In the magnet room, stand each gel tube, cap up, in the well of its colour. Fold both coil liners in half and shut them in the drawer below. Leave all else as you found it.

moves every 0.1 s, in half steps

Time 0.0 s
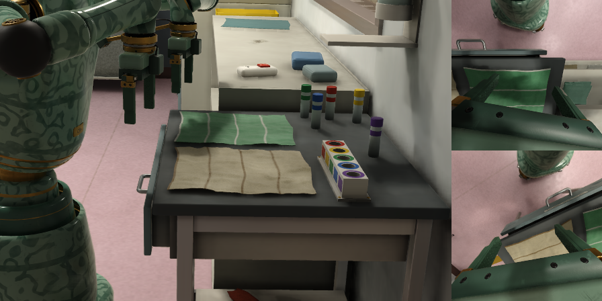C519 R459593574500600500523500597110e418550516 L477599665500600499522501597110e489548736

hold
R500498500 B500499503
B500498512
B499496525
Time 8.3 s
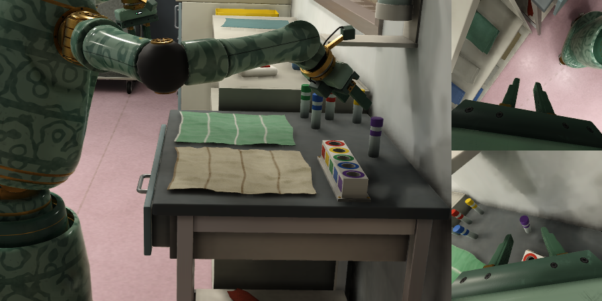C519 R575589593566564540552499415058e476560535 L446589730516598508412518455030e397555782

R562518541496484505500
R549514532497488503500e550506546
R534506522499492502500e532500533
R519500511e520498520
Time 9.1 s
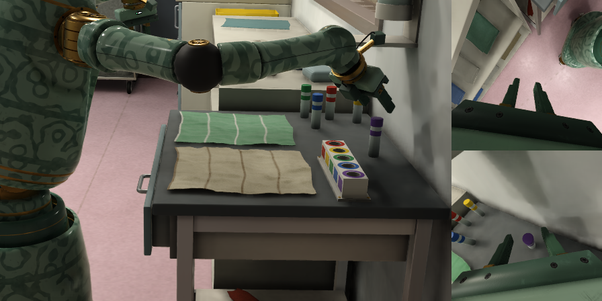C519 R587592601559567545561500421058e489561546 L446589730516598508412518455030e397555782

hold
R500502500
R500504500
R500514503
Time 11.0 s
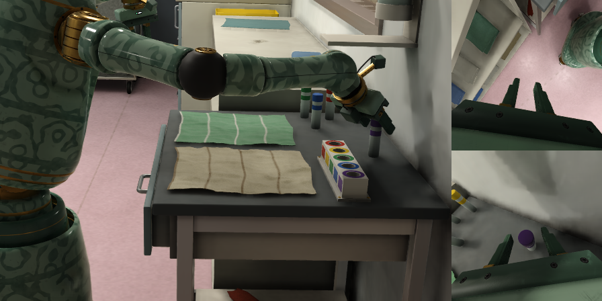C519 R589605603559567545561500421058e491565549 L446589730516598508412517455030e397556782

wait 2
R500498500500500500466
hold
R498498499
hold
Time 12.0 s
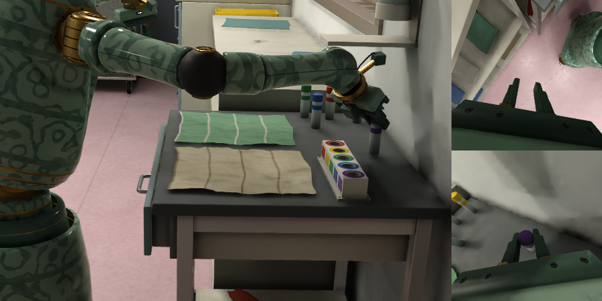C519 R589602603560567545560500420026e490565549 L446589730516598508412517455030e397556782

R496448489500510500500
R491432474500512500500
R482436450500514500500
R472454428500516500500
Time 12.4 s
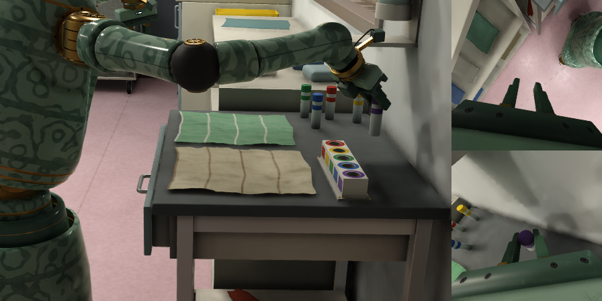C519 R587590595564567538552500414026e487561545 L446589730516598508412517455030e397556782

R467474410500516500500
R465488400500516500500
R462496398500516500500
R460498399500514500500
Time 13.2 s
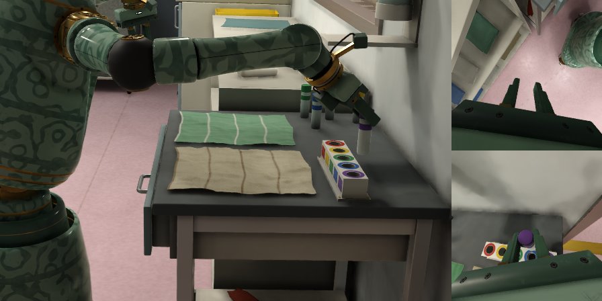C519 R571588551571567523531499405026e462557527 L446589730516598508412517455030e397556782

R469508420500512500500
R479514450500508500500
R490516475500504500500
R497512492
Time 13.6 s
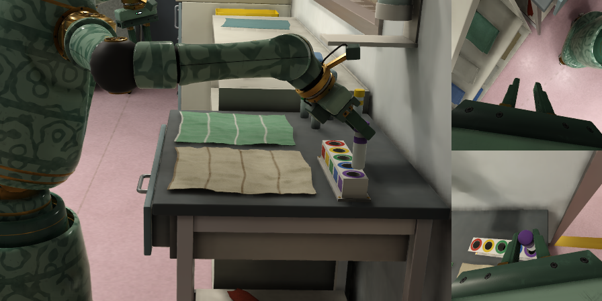C519 R567591541572567519526500404026e455558525 L446589730516598508412517455030e397556782

hold
R500500500
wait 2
R497500500
R495502503
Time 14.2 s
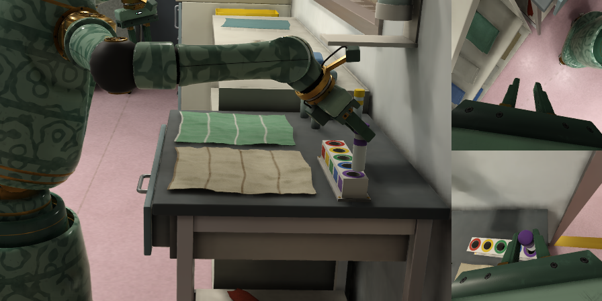C519 R567591541572567519526500404026e455558525 L446589730516598508412518455030e397555782

R492502503
R490504505
R492506503
R496508502
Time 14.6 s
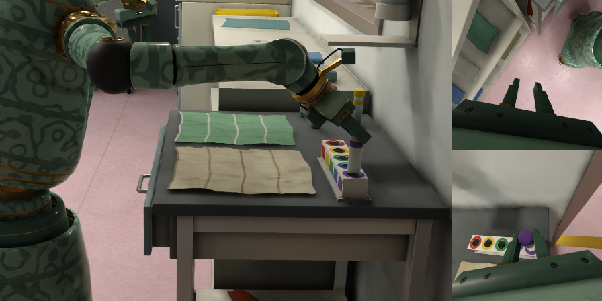C519 R565593542572567519526500404026e453557524 L446589730516598508412518455030e397555782

R500510500
R500510500
R500508500
R497510500
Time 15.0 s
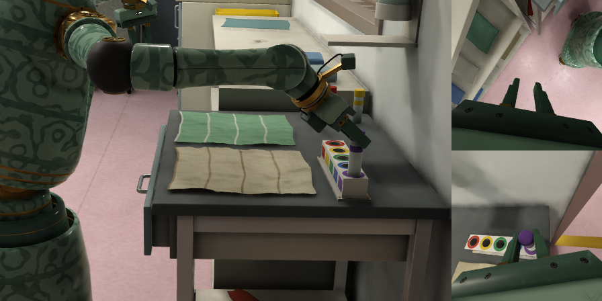C519 R565595542572567519526500404026e454558524 L446589730516598508412518455030e397555782

R497510500
R498510499
R500510500
R500510500
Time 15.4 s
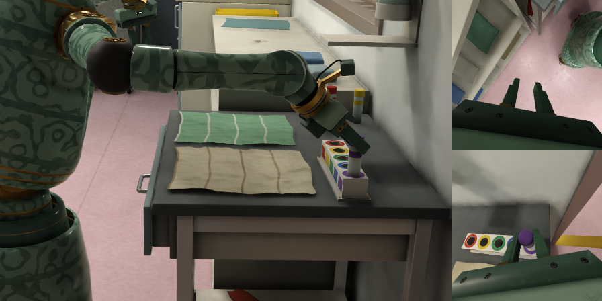C519 R565598542572567519526500404026e453558524 L446589730516598508412518455030e397555782

R498510499
R498510499
R500508500
R499508502
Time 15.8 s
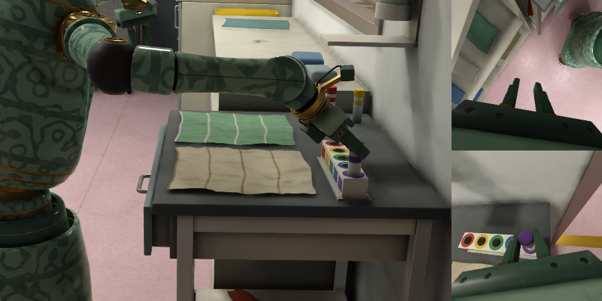C519 R565600542572567519526500404026e454558524 L446589730516598508412518455030e397555782

R497510500
R498510499
R500510500
R500510500
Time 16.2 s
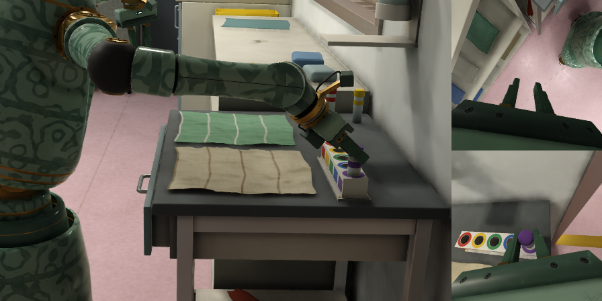C519 R565603542572567519526500404026e454558524 L446589730516598508412518455030e397555782

R498510499
R498510499
R497510500
R500500500
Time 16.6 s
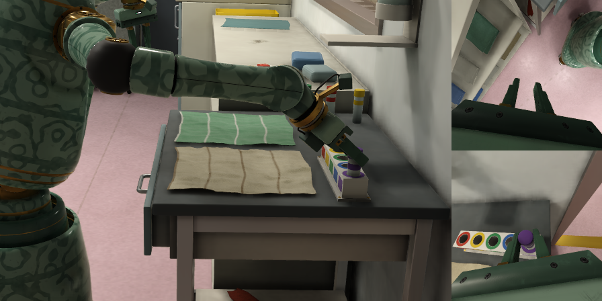C519 R565603542573566519526499404026e454558524 L445589730516598508412518455030e397555782

R500500500
hold
hold
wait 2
R500500500500500500508
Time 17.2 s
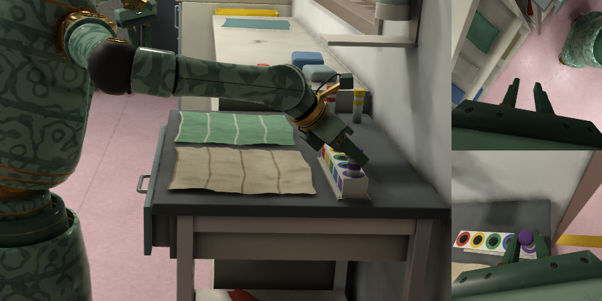C519 R565604542572567519526500404026e454558524 L446589730516598508412518455030e397555782

hold
hold
hold
R497498500
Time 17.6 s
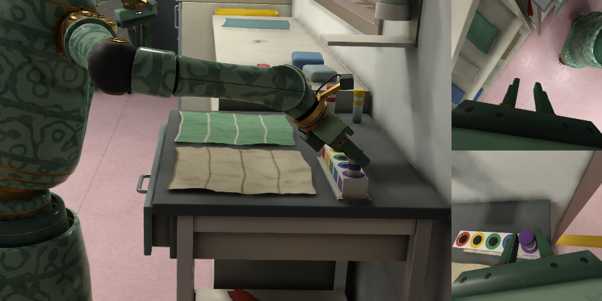C519 R565604542572567519526500404034e454558524 L446589730516598508412518455030e397555782

R497496500
R497490500
R493474499
R489456501
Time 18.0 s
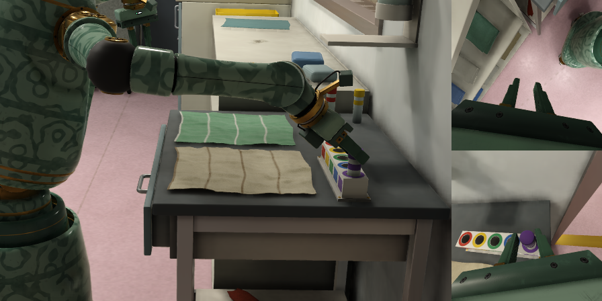C519 R565601542572567519526500404034e453557524 L446589730516598508412517455030e397555782

R484446521
R483448547
R485466575
R487486597
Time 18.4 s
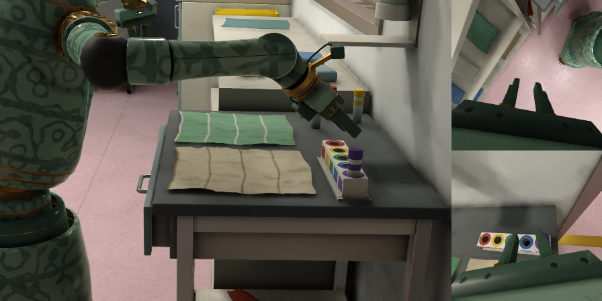C519 R561591552572567519526500403034e451555524 L446589730516598508412518455030e397555782

R489496607e528506508
R490498606500500503500
R490498603
R490498603500500500500
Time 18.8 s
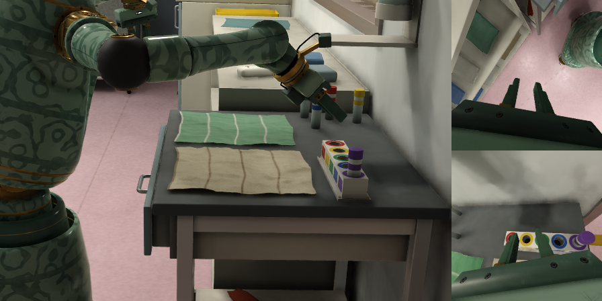C519 R559591575571567519526500403034e459556526 L446589730516598508412518455030e397555782

R489498604
R490498603
R490498600
R490498603
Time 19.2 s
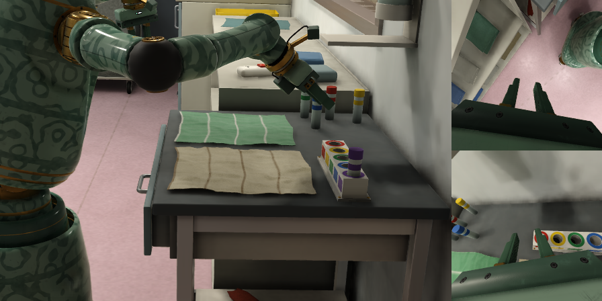C519 R557590598572567519526500403034e472558532 L446589730516598508412518455030e397555782

R489498604
R490496603
R490496603e570506566
R490498603
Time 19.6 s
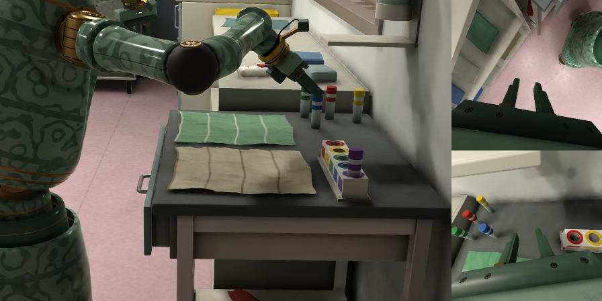C519 R555590622572567519526500403034e487561545 L446589730516598508412518455030e397555782

R493498603
R497500601
R507498602
R518498601
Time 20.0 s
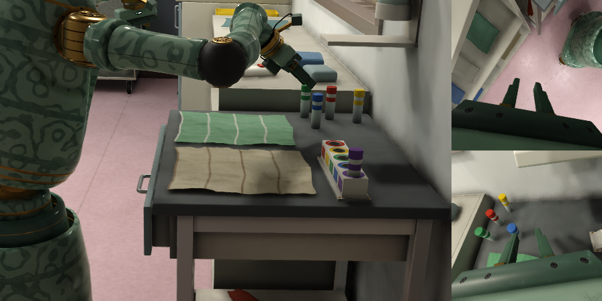C519 R556590645572567519526500403034e501562564 L446589730516598508412518455030e397555782

R530500597502500501500e538494594
R538502594e530480590
R546502585e522468585
R551502579e514464581
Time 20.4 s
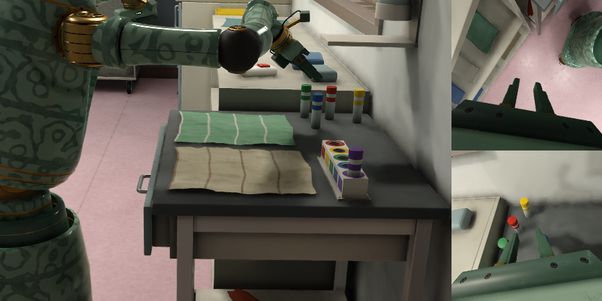C519 R564591665571568519526500403034e508559585 L446589730516598508412517455030e397555782

R544500562e508470568
R533500542e504480551
R522498524e501490530
R511498512
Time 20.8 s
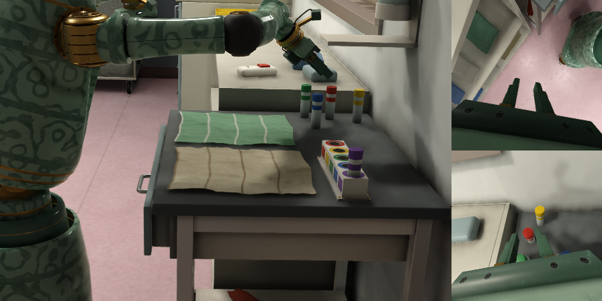C519 R571591676571567519526500403034e509554597 L446589730516598508412518455030e397555782

hold
hold
hold
hold
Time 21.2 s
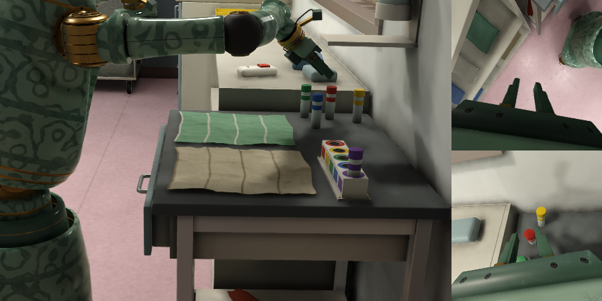C519 R572591677572567519526500403034e509554598 L446589730516598508412517455030e397555782

hold
R500500500500500500524
R503504500
R507514501
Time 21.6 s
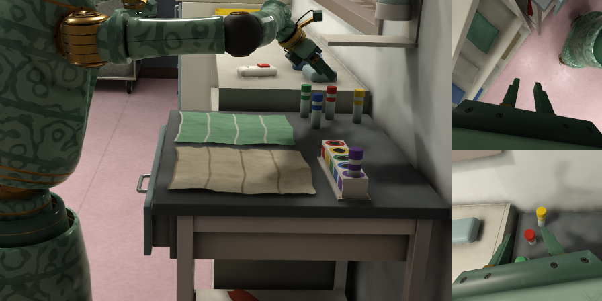C519 R573592677572567519526500403058e509554598 L446589730516598508412518455030e397555782

R510526501
R516536500
R517540502
R517536502
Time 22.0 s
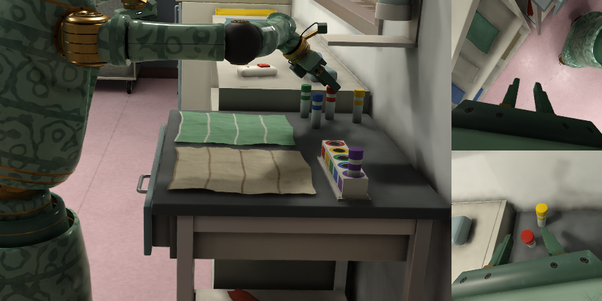C519 R576600677571567519526500403058e509559599 L446589730516598508412517455030e397555782

R513528501
R507516501
R503506500
hold
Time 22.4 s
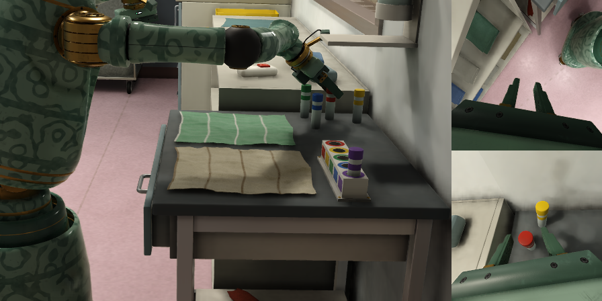C519 R578603677572567519526500403058e509561601 L446589730516598508412518455030e397555782

hold
hold
R498500499500500500466
hold
hold
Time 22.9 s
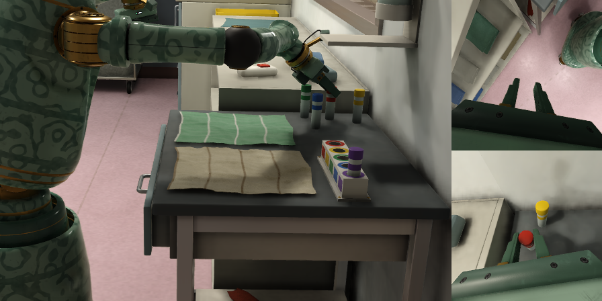C519 R578604677572567519526500403026e509562601 L446589730516598508412517455030e397555782

R500498500500500500497
R500496500
R498492499
R498482499
R498466499
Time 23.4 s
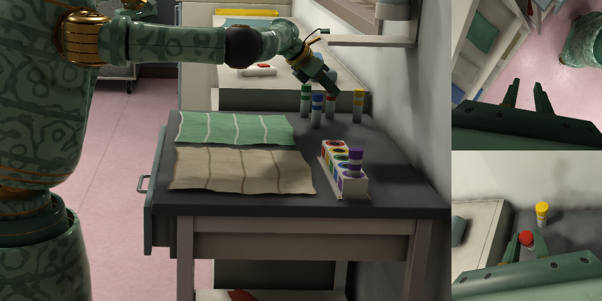C519 R578603677571567519526500403026e509561601 L446589730516598508412517455030e397555782

R500444500
R500424500
R496408499
R494396495
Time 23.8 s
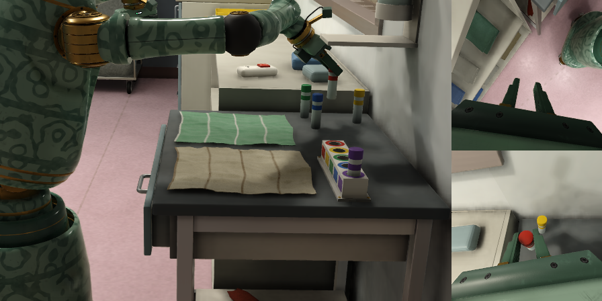C519 R578589677572567519526500403026e509553601 L446589730516598508412517455030e397555782

R480412480
R456444454
R440472432
R431490421
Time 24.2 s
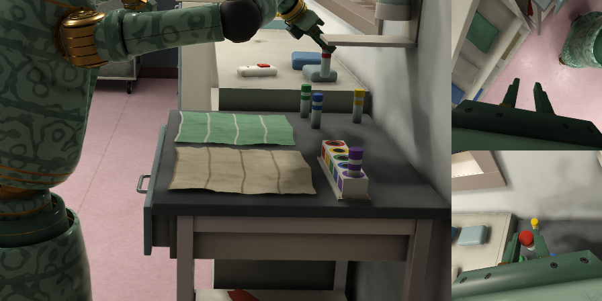C519 R571573670572567519526500403026e507545590 L446589730516598508412517455030e397555782

R432498417e479492405
R440500411e472494404
R452502406499500502500
R462502401
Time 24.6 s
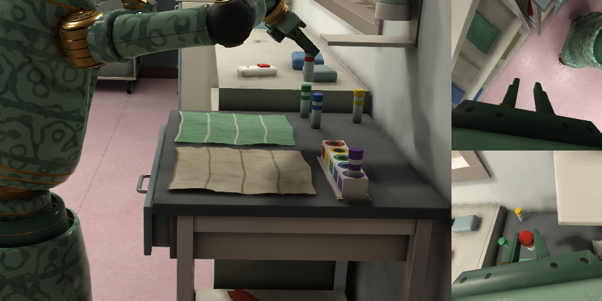C519 R557572649572567520526500403026e501545568 L446589730516598508412517455030e397556782

R474502398
R485502395
R495500393
R501500389
